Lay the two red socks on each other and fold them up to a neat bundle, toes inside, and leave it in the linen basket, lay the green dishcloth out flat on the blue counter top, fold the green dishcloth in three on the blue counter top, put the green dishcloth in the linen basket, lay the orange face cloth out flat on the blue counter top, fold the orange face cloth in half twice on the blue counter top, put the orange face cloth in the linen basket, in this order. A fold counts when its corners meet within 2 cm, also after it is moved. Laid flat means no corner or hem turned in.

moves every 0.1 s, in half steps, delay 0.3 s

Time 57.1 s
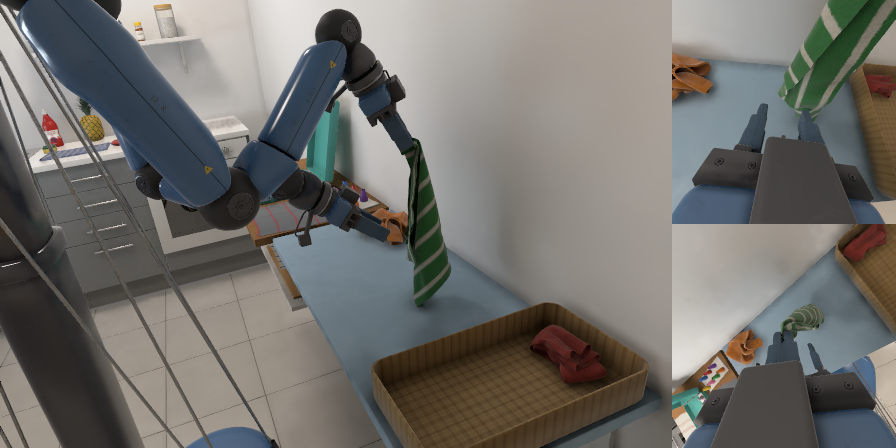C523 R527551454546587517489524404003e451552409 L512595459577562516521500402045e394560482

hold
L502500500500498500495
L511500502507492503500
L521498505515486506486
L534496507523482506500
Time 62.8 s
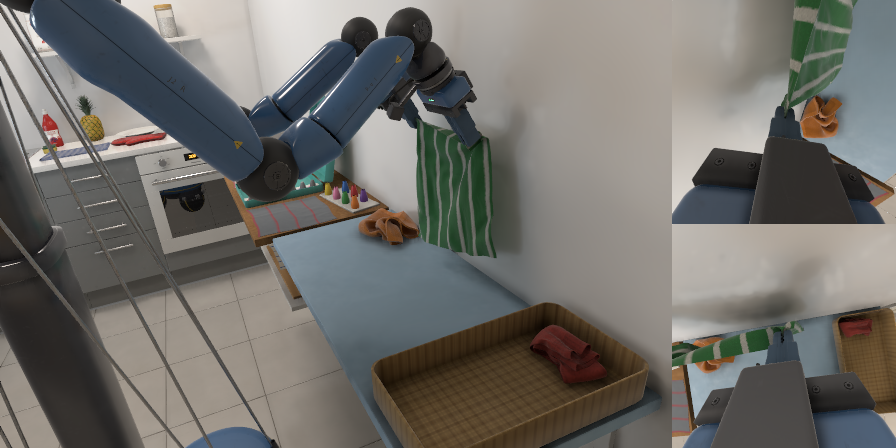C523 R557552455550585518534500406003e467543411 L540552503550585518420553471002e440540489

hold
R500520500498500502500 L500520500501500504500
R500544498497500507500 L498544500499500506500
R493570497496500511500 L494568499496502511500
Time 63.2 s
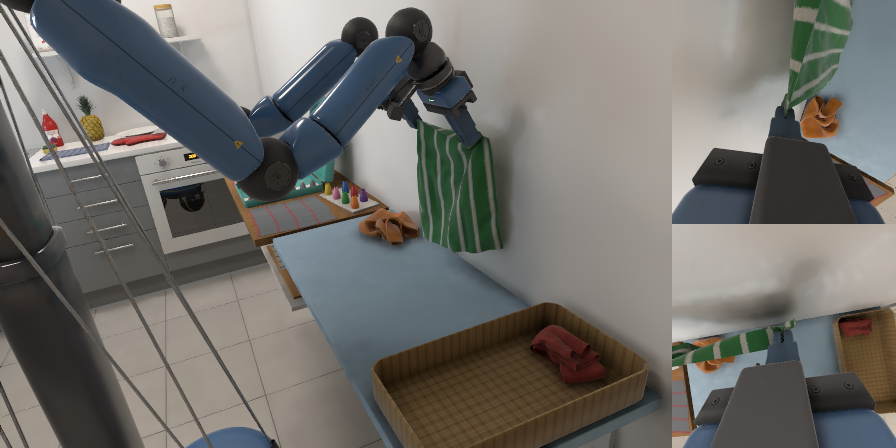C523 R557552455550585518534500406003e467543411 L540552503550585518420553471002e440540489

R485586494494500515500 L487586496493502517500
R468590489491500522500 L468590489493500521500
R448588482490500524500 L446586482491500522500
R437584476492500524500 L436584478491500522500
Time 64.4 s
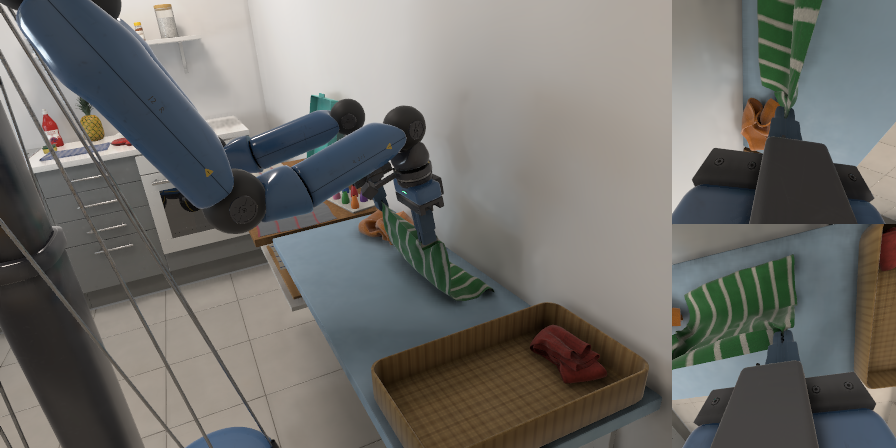C523 R530602445513599505534500406003e451554403 L512601493527596510410529468002e414556487

R431568475496500511500 L431566477507500481500
R429556473 L433556477511500470500
R427546474500500502500 L433544477516500459500
R429534475 L440530480514500461500
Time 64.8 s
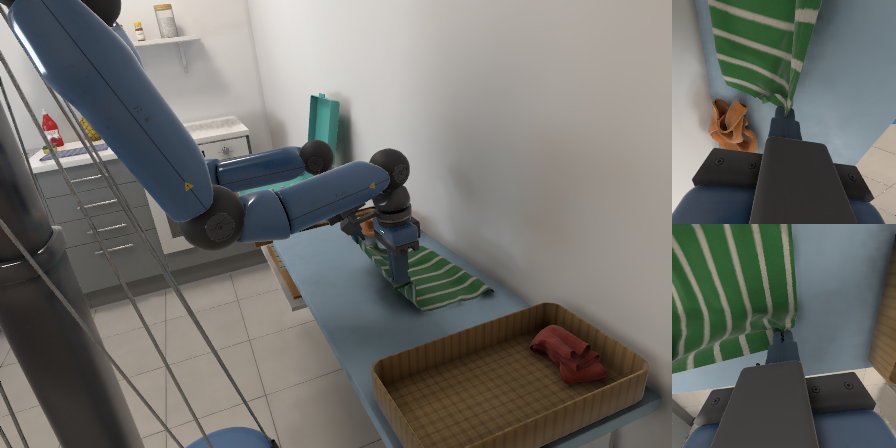C523 R514619439502600501534500406003e442557399 L497618487535593513413538468002e393561486

R438526478502500502500 L450520482511502468500
R450522480 L461512484508502476500
R461522484502498502508 L470508489505500483510
R478518491502498502500 L481506493
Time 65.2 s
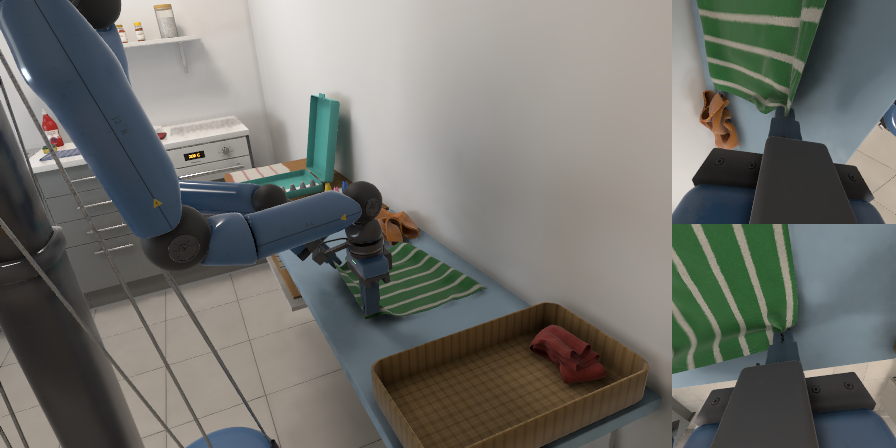C523 R499629434500600501534501406003e429560392 L483627483558579522426562473002e372561490

R493512493502500502520 L489504496501500496516
R501508492 L496502499
R502508488500500500516 L498500498
R503508483 L498500498
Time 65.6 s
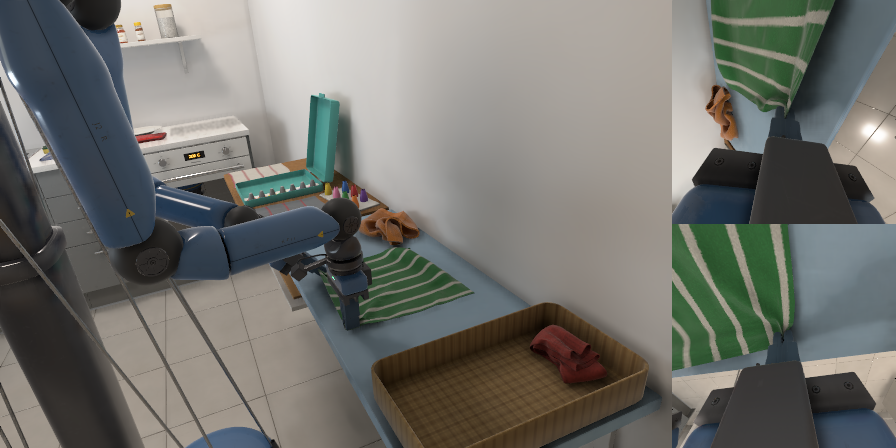C523 R492632431499600503534503406008e424561389 L477628480566571524433570476002e367560493

R505508483500500502503 L495500497500500502500
R504508487 L482500491499500504500
R502506489 L469500487497500507500
R501502492498500500500 L463496486496500511500
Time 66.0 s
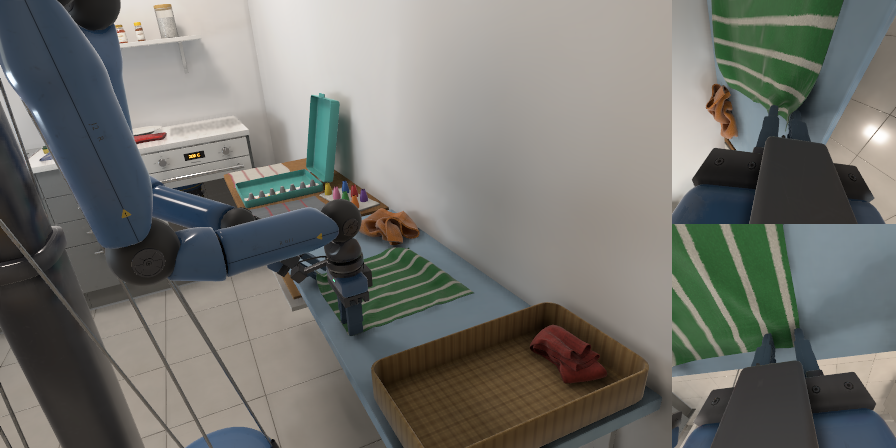C523 R492632429499600503534504406033e424561388 L475629480567571524434571476018e366560493

R501494496 L466488487493500519500
R502476500498500498500 L481472493487498534500
R506460501496496499503 L496458499484498549505
R519460507496480499500 L519458505483500547500
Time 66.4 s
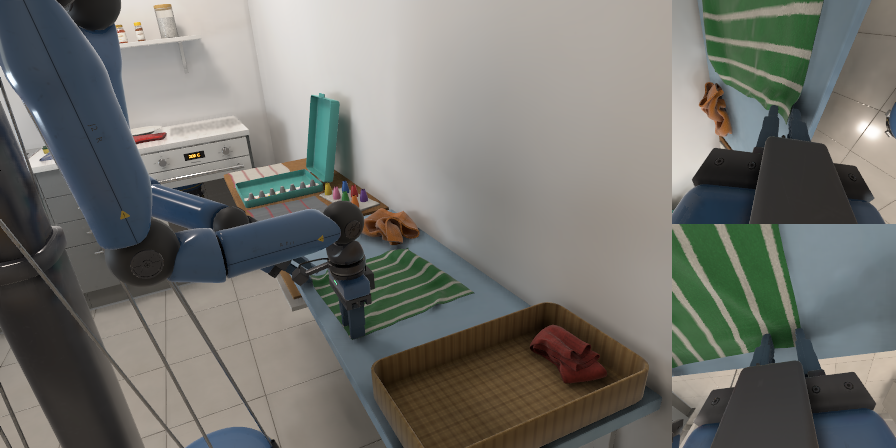C523 R493632427499600503534503406033e424561388 L468628477561576522429565474018e363559496

R539466516498460498508 L543468515486502539513
R557476523500440500500 L567482525490502528500
R568482529500426502506 L582490533493500521509
R572484531500420500500 L587492536493500517500
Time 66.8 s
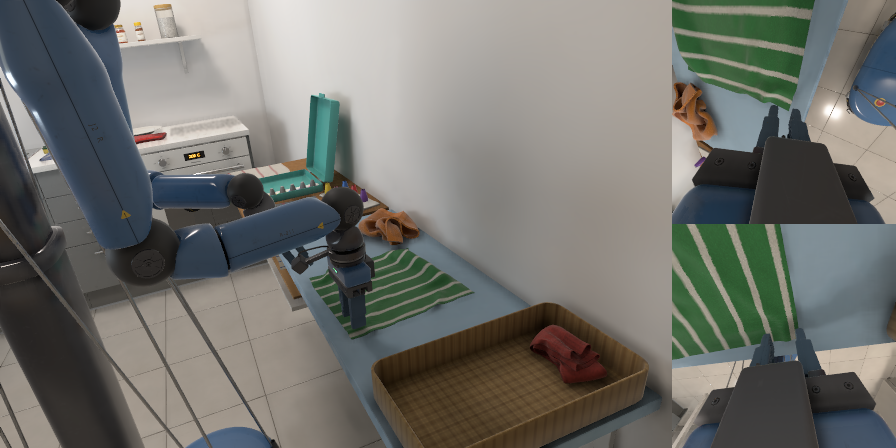C523 R495625428500600500544500410041e427561390 L469620478534593513413536468029e375561489

R572484529500420500505 L585492535493500517508
R570484529500420500500 L582492533495498517500
R570482529500420498505 L584490533496498515508
R570484529500420498500 L585492535494500515500
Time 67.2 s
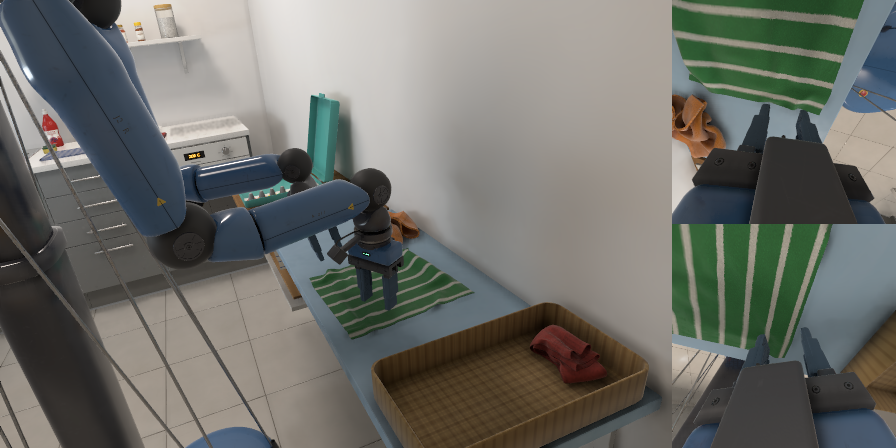C523 R510621434500600500585500448052e442558398 L487618485518598506408519467046e400560486

R567484527500422500503 L580492533494500515504
R557486523500436500500 L565494526496500513500
R539490516500456500500 L546496519497500509500
R517494507500478500500 L522498511499500504500
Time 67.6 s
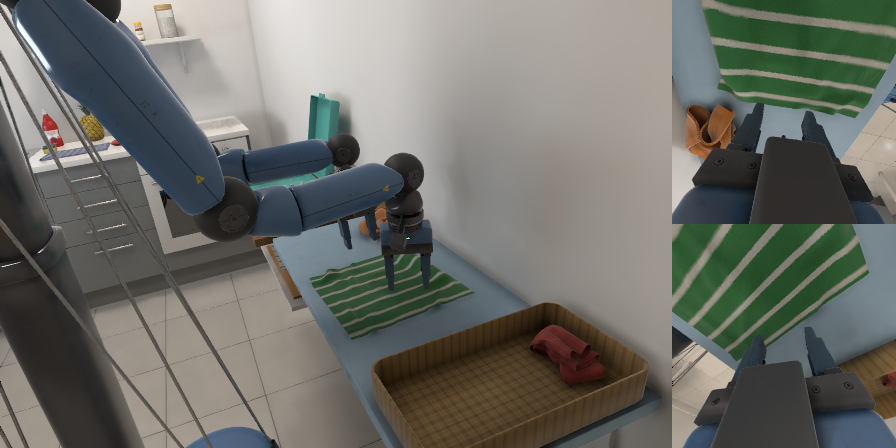C523 R526617441500600500600500506060e457550405 L506616493506600502406506466060e426550489

hold
R496498501502498498500
hold
R500500500
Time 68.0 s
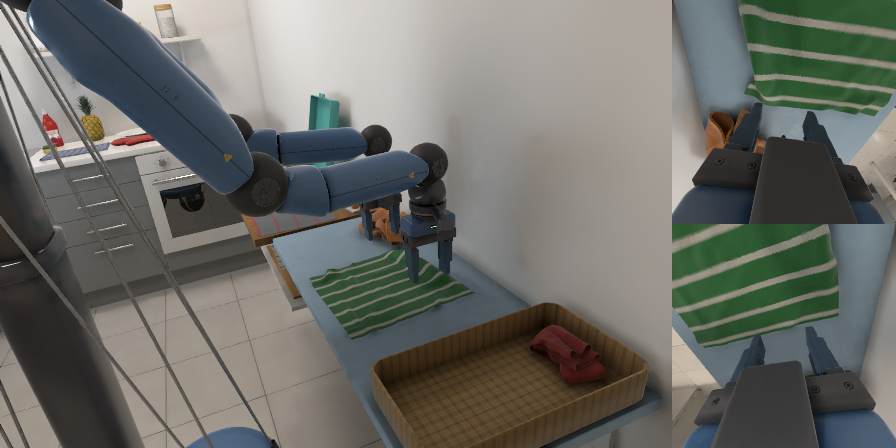C523 R533616444499600500594501534060e463547408 L515616496499600500406499466060e436544491

hold
hold
hold
L508498497493484497500
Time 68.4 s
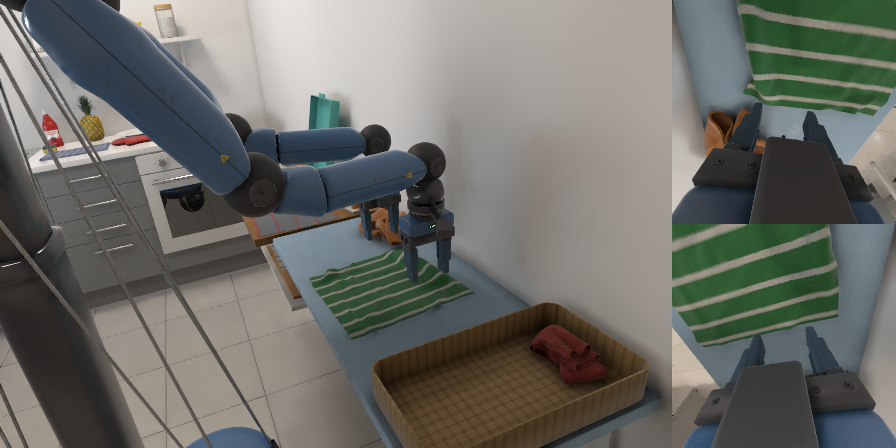C523 R533615444500600500594500534060e462547408 L514616496500600500406500466060e436544491

L517498495489466494495
L530498495482448489500
L537500494477432484492
L541500493478426479500
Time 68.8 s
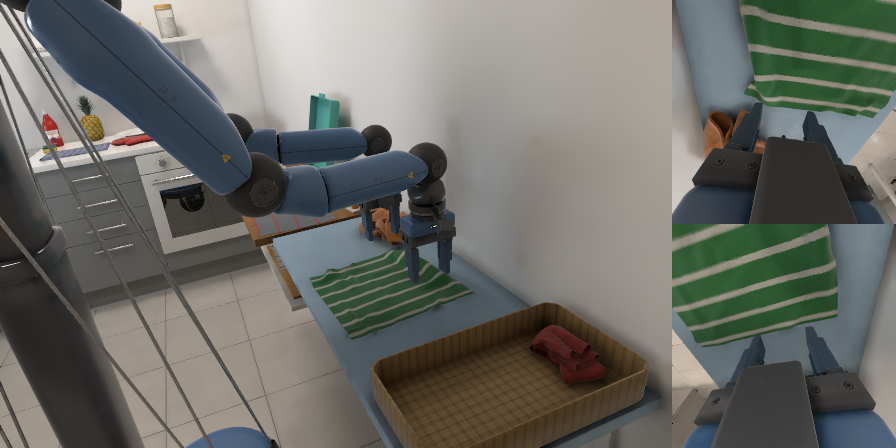C523 R533615444500600500594500534060e462547408 L516616496501600497409500458060e436543491

L541500493482426477500
L541502493485426472500
L539508492487426470500
L537512492493428467500
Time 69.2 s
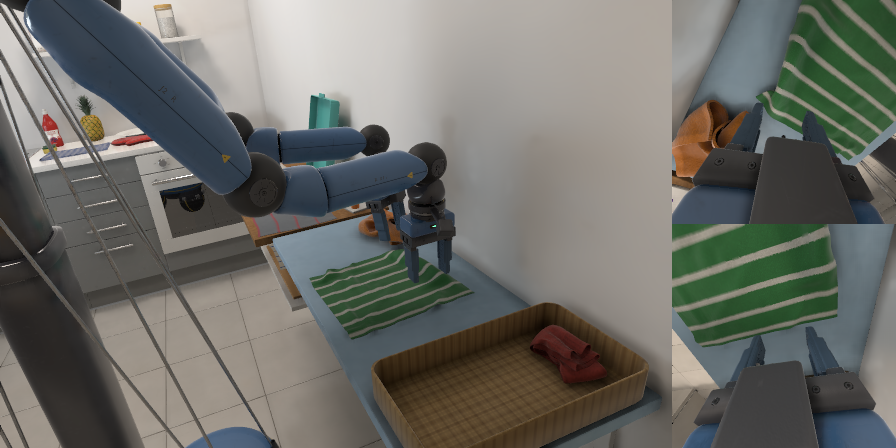C523 R533616444500600500594500534060e462547408 L524616494519597487442500419052e434545493

L537516492496430464500
L533522493500436465497
L527528493503446471497
L513532494503468483497
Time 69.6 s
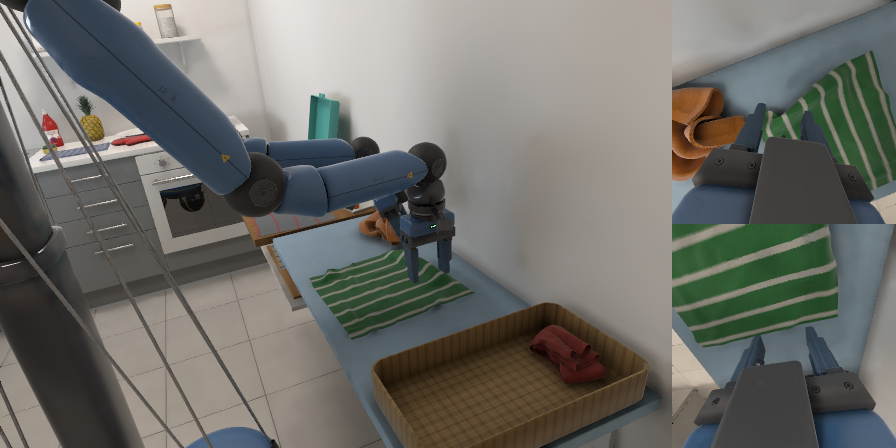C523 R533615444500600500594500534060e462547408 L533618493546589498494501400052e427550489

L501534496501488494500
L493532497502496498500
L489526498
L489522496
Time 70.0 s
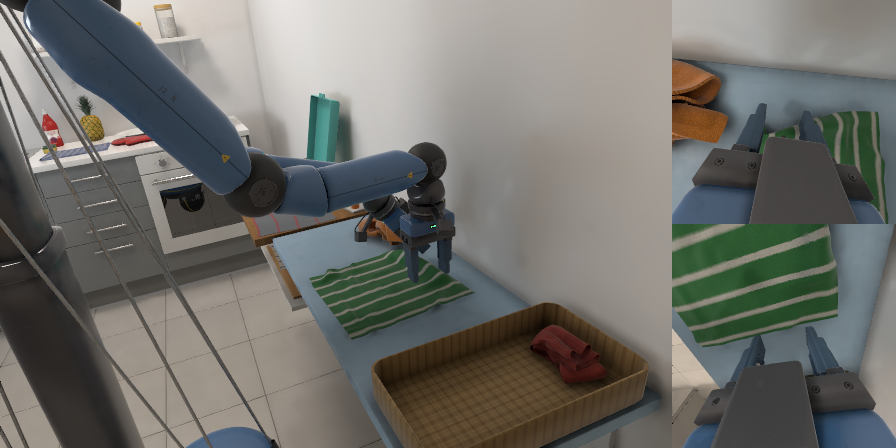C523 R533615444500600500594500534060e462547408 L537625491559579516527500404049e429548485

L491518495
L498510498
L500510502
L509510505
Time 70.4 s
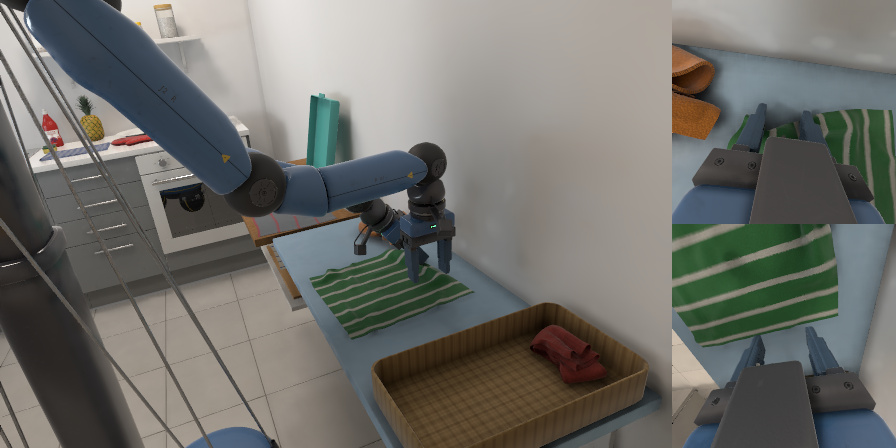C523 R533615444500600500594500534060e462547408 L536630491559579517528500404049e430548484

L515510508
L518508509500500502500
L511502508
L503484506
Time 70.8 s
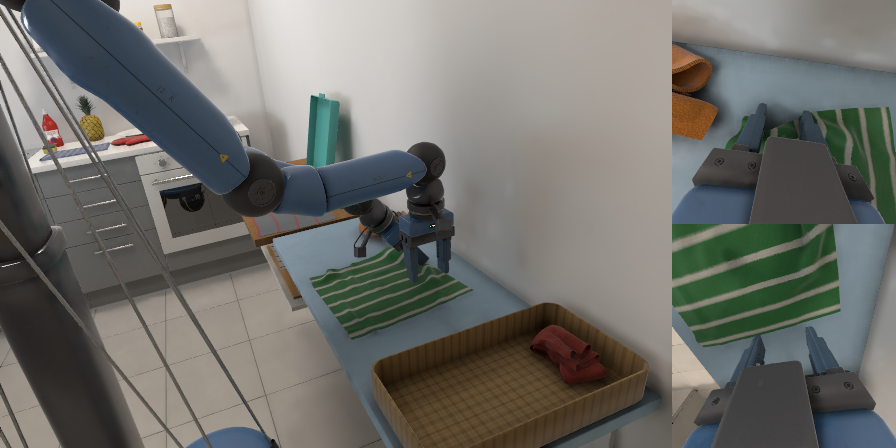C523 R533615444500600500594500534060e462547408 L537630491560578517527500404049e433546485

L492466503501506504503
L480460501500522510500
L468466501499540518504
L464476500498558525500
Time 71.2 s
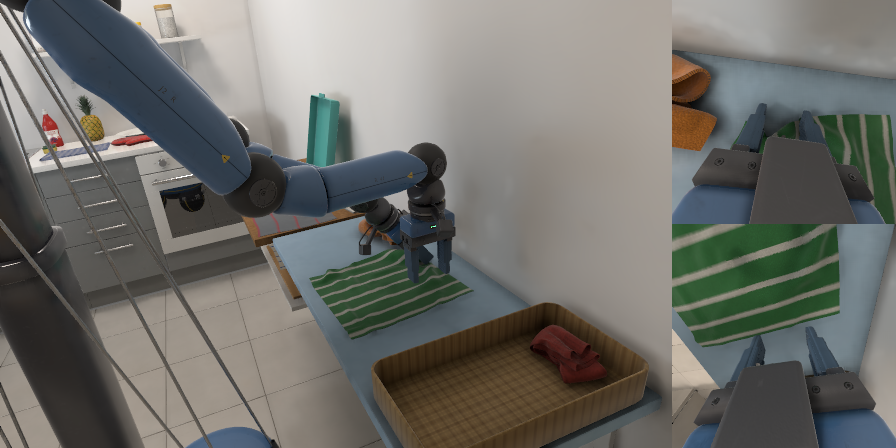C523 R533616444500600500594500534060e462547408 L539628492559579516527500404049e431547485

L462484500501568530506
L460488503505572532500
L460486503509574533500
L458486501513576530500
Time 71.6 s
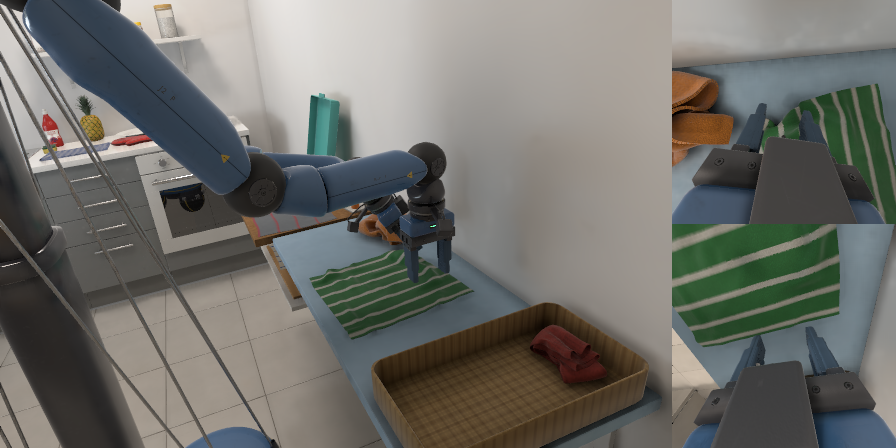C523 R533615444500600500594500534060e462547408 L532622492548588497492501400055e427550490

L454486502519576529504
L454486504523574527500
L456484503526572522500
L462488502523562516500
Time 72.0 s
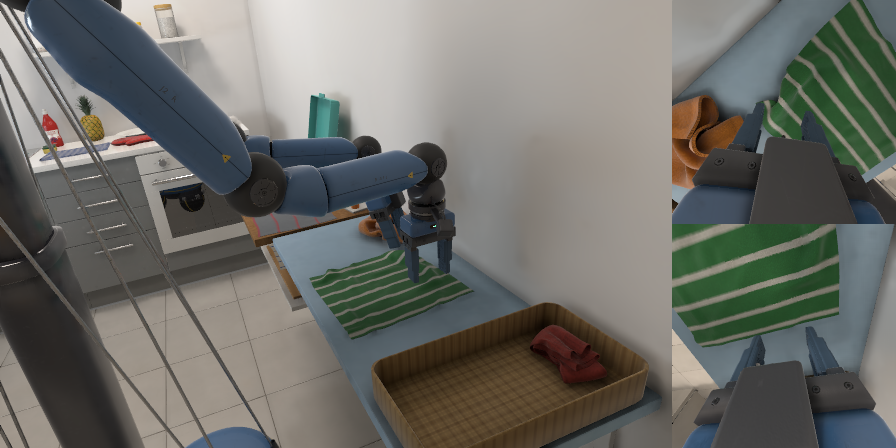C523 R533616444500600500594500534060e462547408 L523619492521597485440500420059e433546492

L472492503518546511500
L486496500511526504500
hold
hold
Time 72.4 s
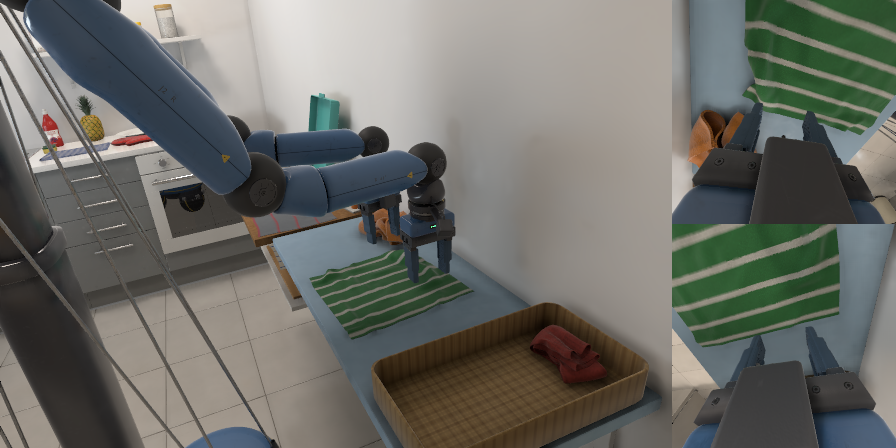C523 R533615444500600500594500534060e462547408 L514616493501600497409500459059e434545490

hold
L515502506504508489491
L534508511506520477469
L551516514508530462500
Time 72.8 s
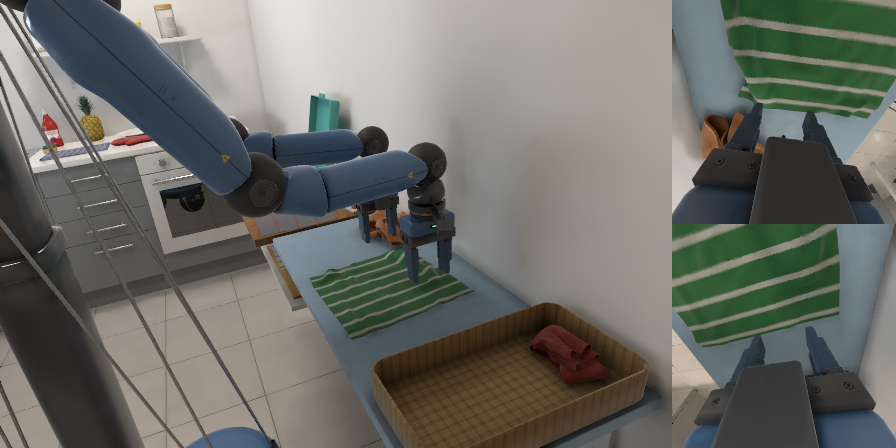C523 R533615444500600500594500534060e462547408 L513616493500600500406500466059e433546489

L564520520508538452460
L568522521506540448471
L562524518502536453484
L540530512501524467500
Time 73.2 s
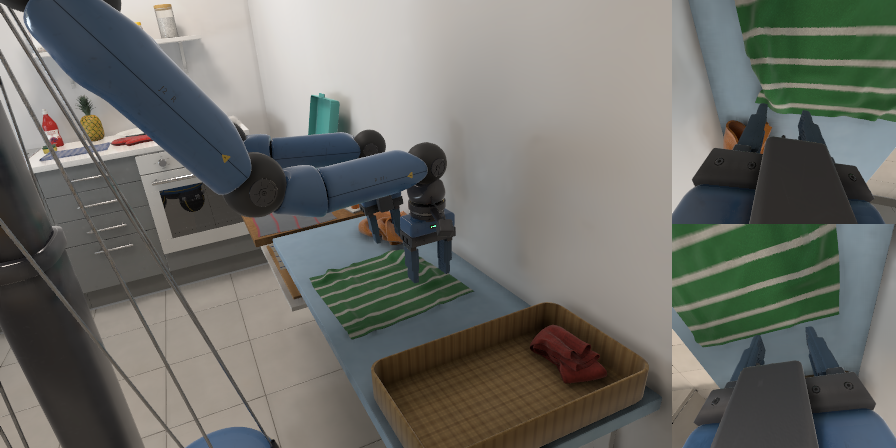C523 R533615444500600500594500534060e462547408 L521618495522598503404522484032e429548490

L519534507501512484500
L507532503
L500528500500500498500
L498524498
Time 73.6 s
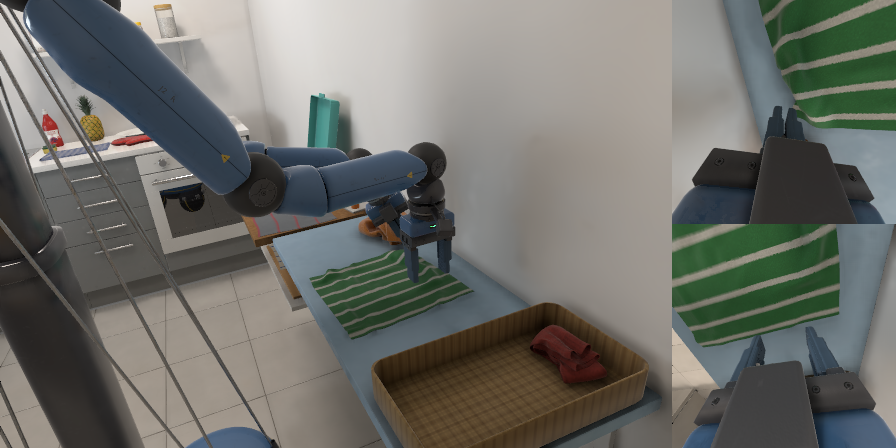C523 R533615444500600500594500534060e462547408 L532625499548588497413548505008e429548492

L496518499
L496516503500496500500
L501510508500488500500
L502510514500480502500
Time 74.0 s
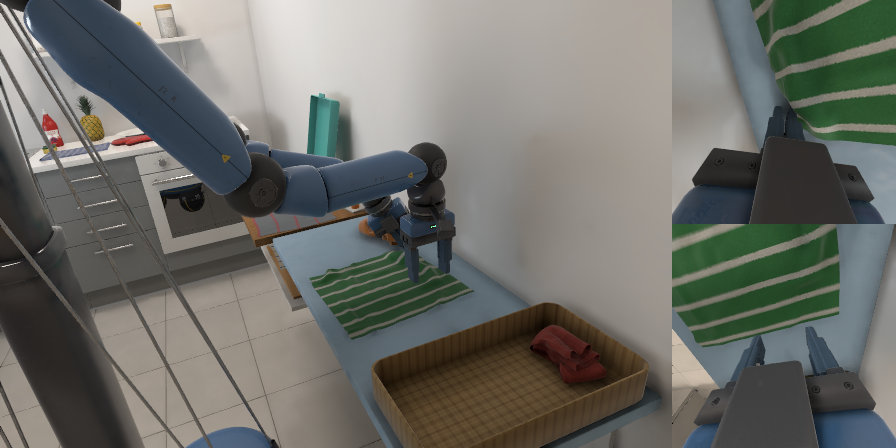C523 R533615444500600500594500534060e462547408 L533630499550587497414550506008e431547493

L505510519500474502500
L508510523500470502500
L508510523500468502500
L505510519500472502500
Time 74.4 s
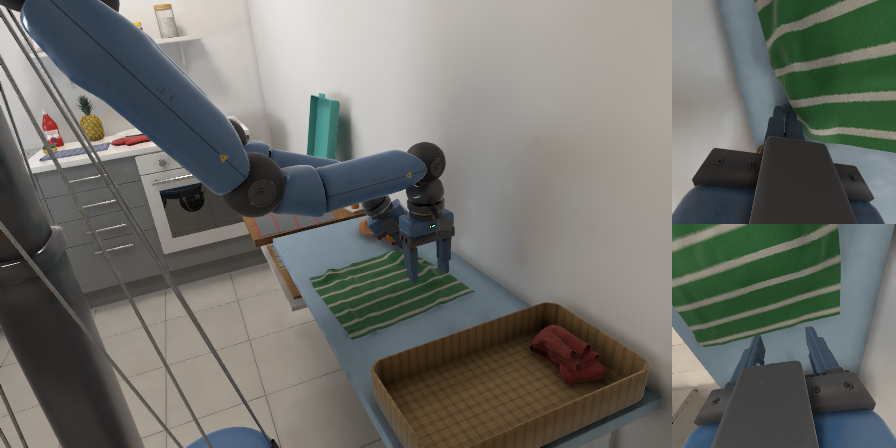C523 R533615444500600500594500534060e462547408 L533631501550586502414550497007e432546492

L503506516500478502500
L500490512500486502500
L494470503501494504506
L480454491498496512500
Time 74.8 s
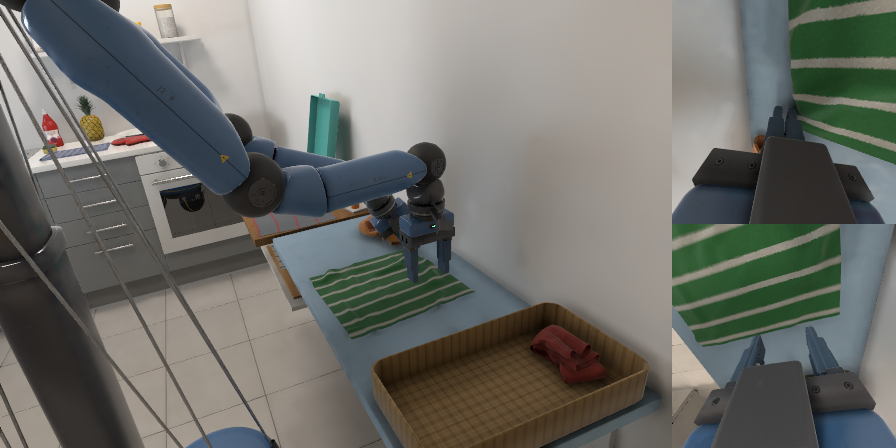C523 R533615444500600500594500534060e462547408 L535631504549587512416550478007e436543492

L462448476492496528518
L443454461485494545500
L431464451481494558510
L442474457482496552500
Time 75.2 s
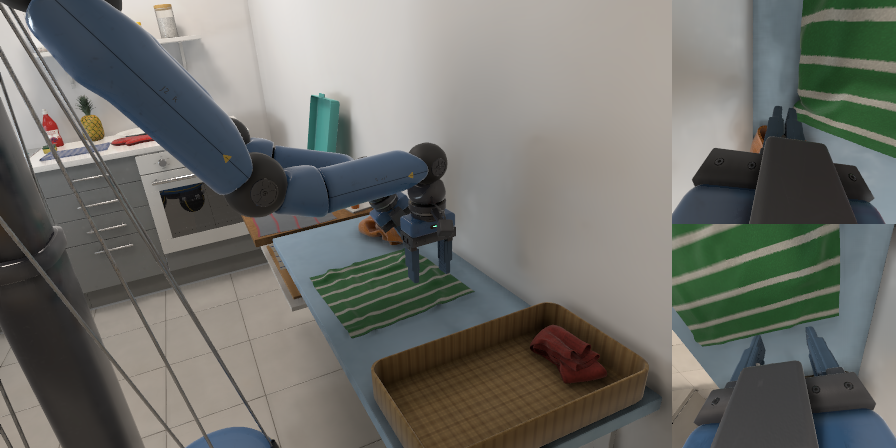C523 R533616444500600500594500534060e462547408 L532624504541590513414543473014e432547491

L458482468486496539500
L477490484493498521500
L491494495497500509500
hold
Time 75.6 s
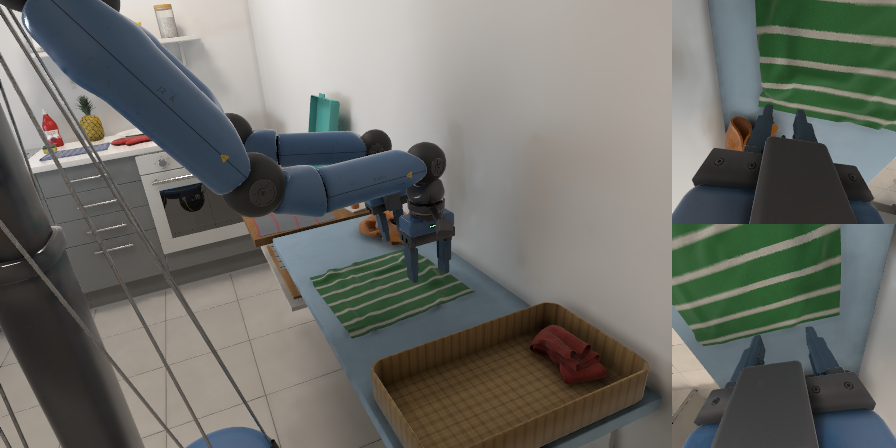C523 R533615444500600500594500534060e462547408 L520617495506600502406507467031e438542490

hold
hold
hold
R499518506500498500491 L495518497500498500500
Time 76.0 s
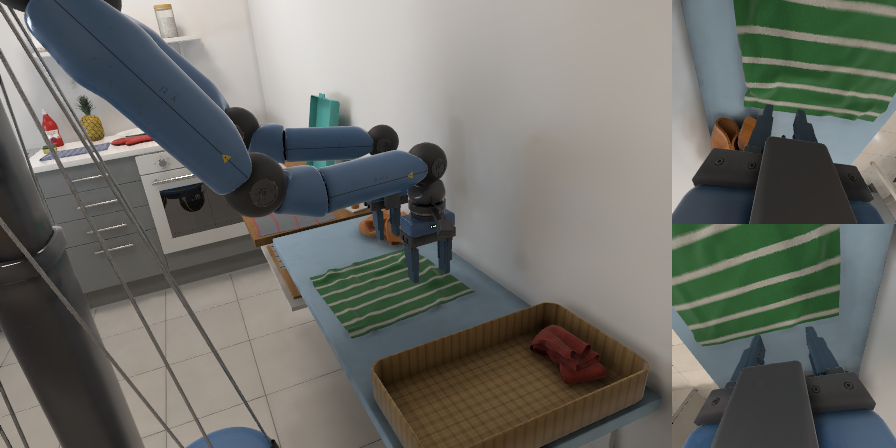C523 R533615444500600500594500534060e462547408 L518616494500600500406500466031e440541490

R498536512500496500476 L491536495500494500500
R499552516500494500500 L487552492500492500500
R499560518500492500472 L487560492500492498500
R498554514500494500500 L489554494
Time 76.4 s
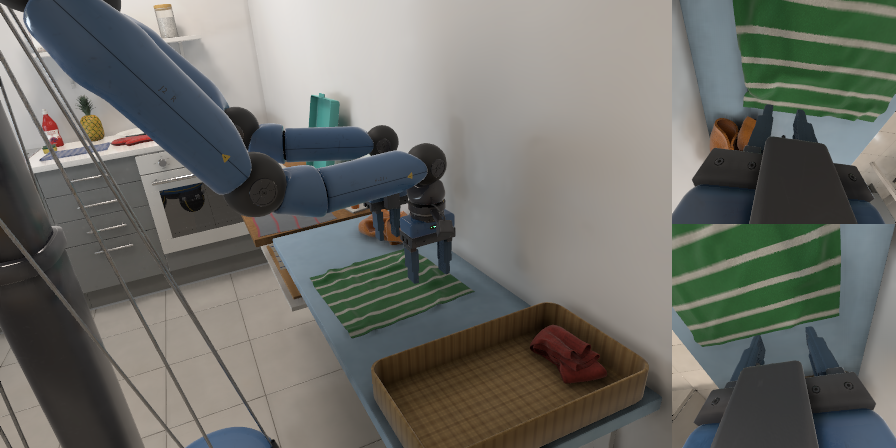C523 R533618445500600500594500535060e463546409 L517618493499600500406499465031e440541490

R500542510 L495542495500498500500
R501528504 L497530496
R500518500500498500487 L498518498500500500488
R498510498 L496512499
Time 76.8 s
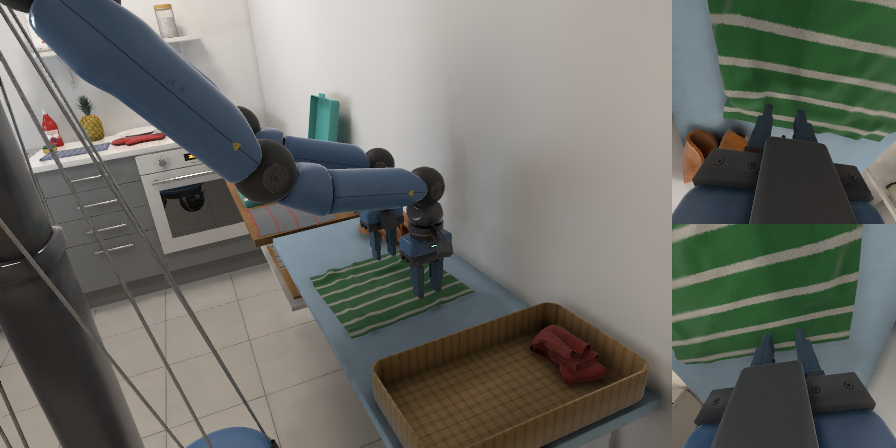C523 R533630448500600500592500539032e468542413 L515630492500600500408500461031e442539489

R493510497500500500490 L494512499500500500490
R491510495 L489512498
R487510494500500502495 L487512496500500502490
R482510491498500502495 L481512493500500502490
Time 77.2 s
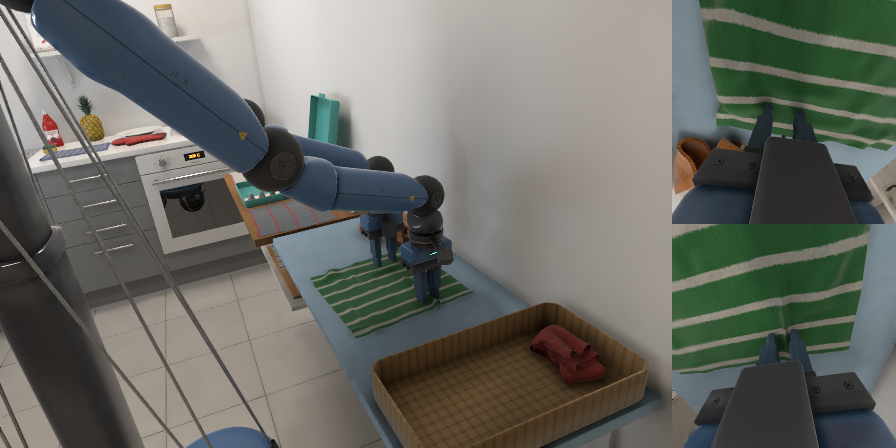C523 R533633449500600500592500540013e469541413 L514633491500600500408500460027e444537489

R480510491 L479510493500500502490
R483508493 L483508495500500502492
R491506493
L494506501
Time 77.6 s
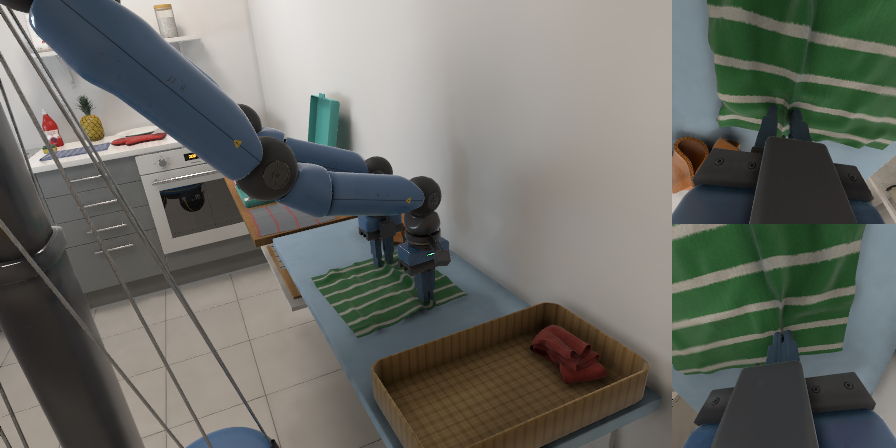C523 R531633448501600500592499540002e466544412 L512633490500600500408500460009e439541488

L496506501498500500495
L496506501500500500495
L496506503500500502495
L498506502500500502500
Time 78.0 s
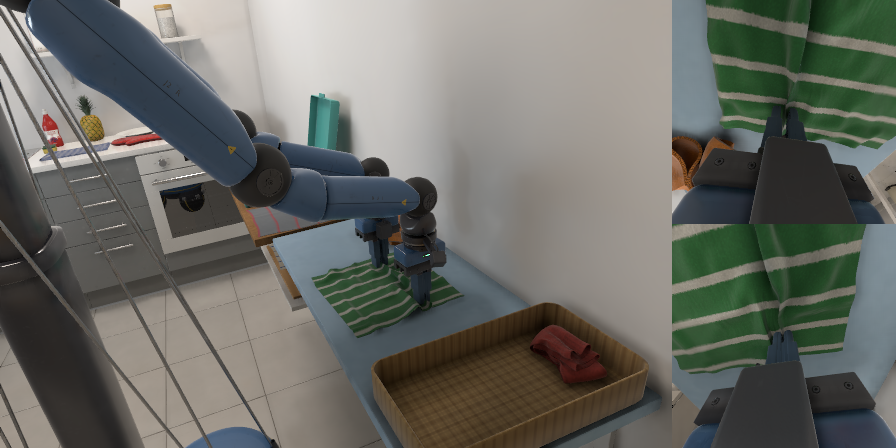C523 R530633447500600500592499540002e465545411 L511633490500600500408500460005e438542488

hold
hold
hold
hold
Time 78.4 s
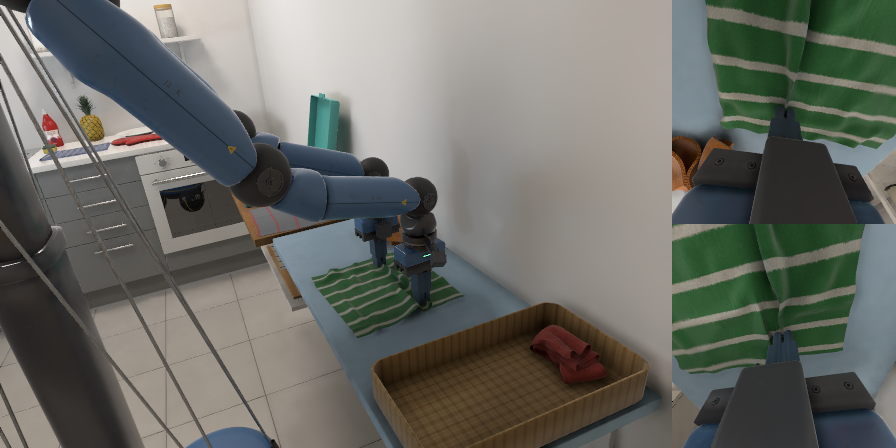C523 R530633447500600500592499540002e465545411 L511633490500600500408500460002e438542488

R491490495502500498500 L492492499502500498500
R484474490503500493500 L485476496503500491500
R476458488506500487500 L476458490506500485500
R465448485507500481500 L465448485509500482500
R456446481508500476500 L457446483511500478500
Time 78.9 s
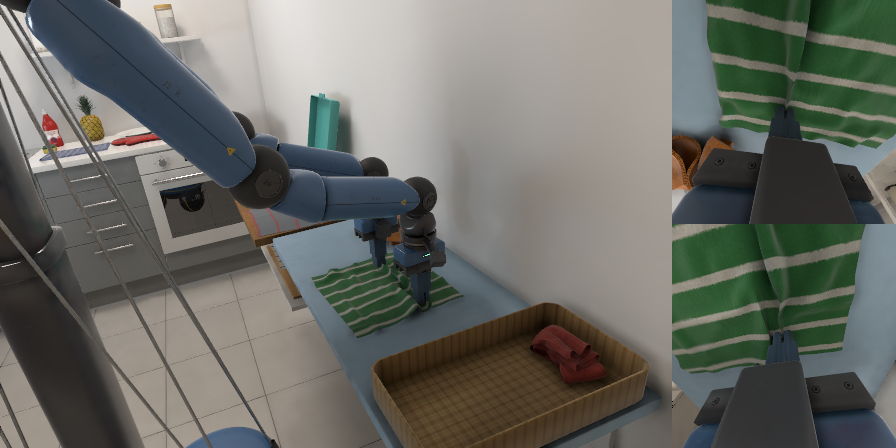C523 R529631447502600501592498540002e459549408 L510631490502600501408502460002e432547488

R447448476513500469500 L448450480514500471500
R437456472517500465500 L439458476517500465500
R430468469518502461500 L433468473518500459500
R434480470516502461500 L435480472516500461500
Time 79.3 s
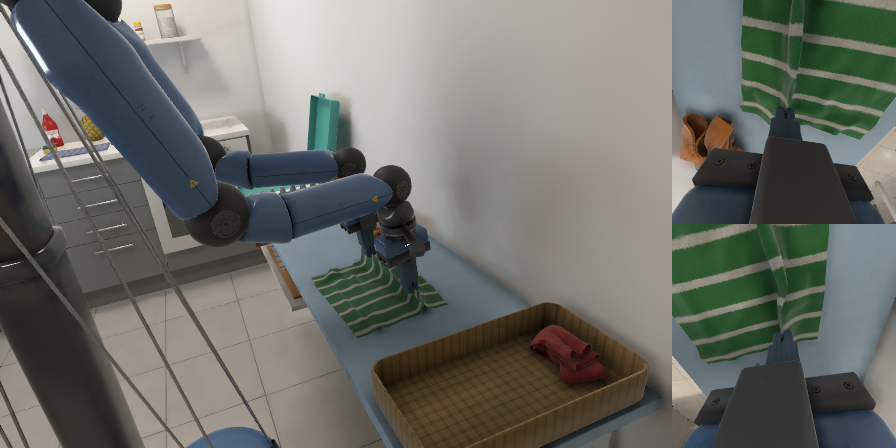C523 R521620443518598507590481539002e438558397 L503621486517598508410519461002e410557485

R447490476513500469500 L448490478511500470500
R467496487509498480500 L467496487509500480500
R489500496 L489500496505500491500
R500502500500500498500
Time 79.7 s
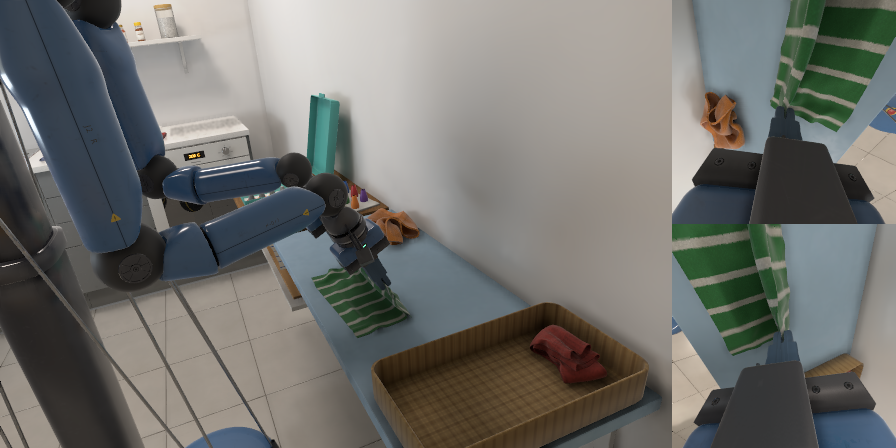C523 R507614437544588519581452535002e412561381 L489615481543588519419547465002e383561487

L502502502
hold
hold
hold
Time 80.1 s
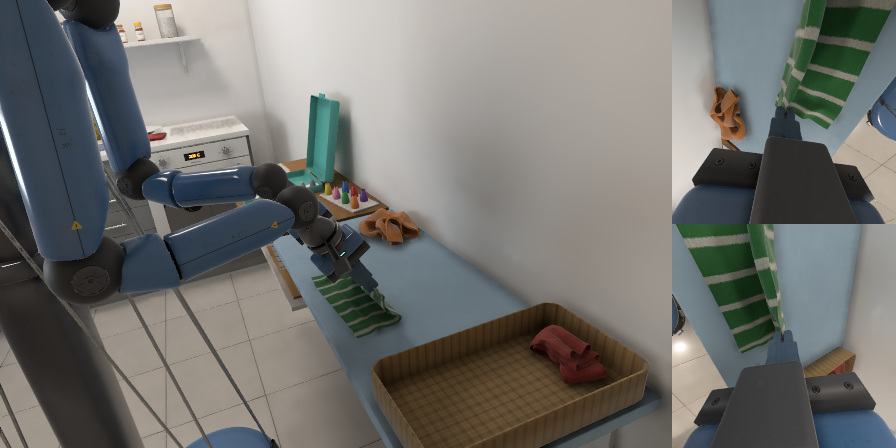C523 R504614436549585521577447534002e409560379 L486614480549585521422553466002e380561487

hold
hold
L500502500
L500502500
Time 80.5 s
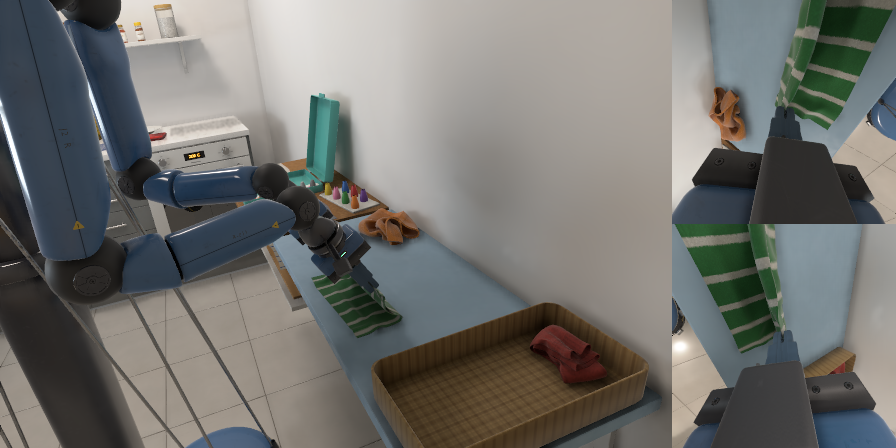C523 R504614436549585521577447534002e409560379 L486614479549585522422553466002e380561487

hold
hold
R489508494505500491500 L487506494504500489500
R478518487509498482500 L476516488507498481500
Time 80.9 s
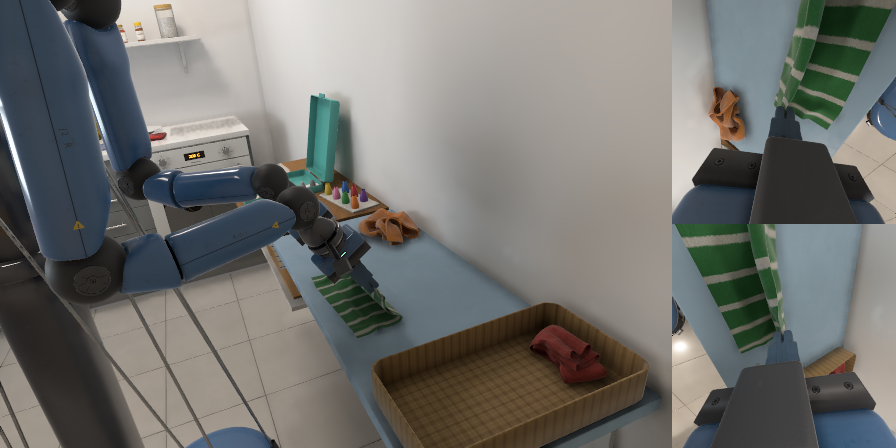C523 R504614436549585521578447534002e409560379 L486615480549585522422553466002e380561487

R465530482510498476500 L463526482510498476500
R456538479512498474500 L456536479512498474500
R461544482509498480500 L461544482507500481500
R474544488 L474544488503500491500
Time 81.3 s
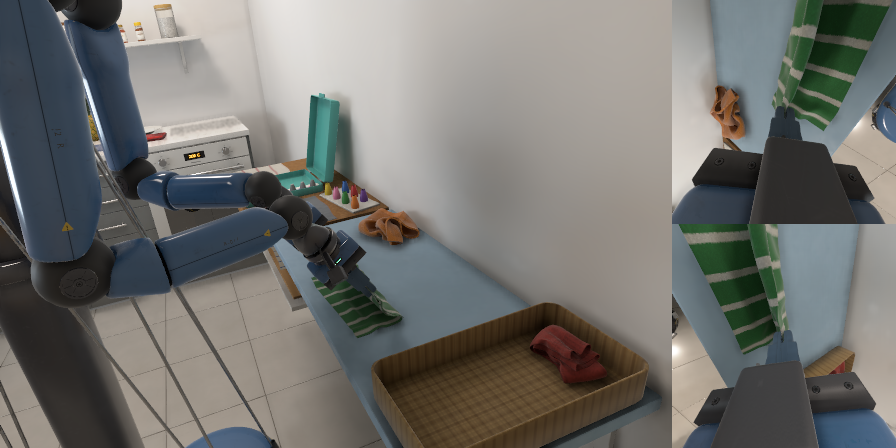C523 R501617434556579525572439532002e401559373 L483617478556579525428561468002e374561490

R487536494502500498500 L487536494
R495526497500500500514 L496526499500500502514
R498514498 L498514500
L498504500
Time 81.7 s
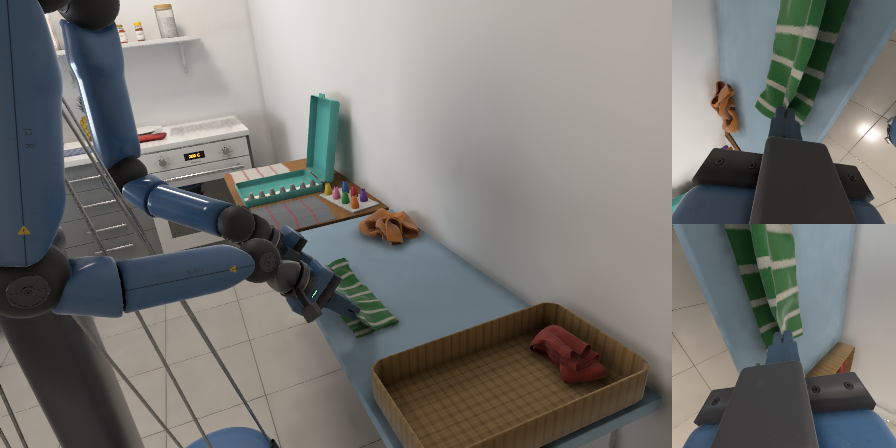C523 R493626430564571529564429529002e396557368 L475626474565570530436571471002e370560493

hold
hold
R500500500
R500502500 L500500500
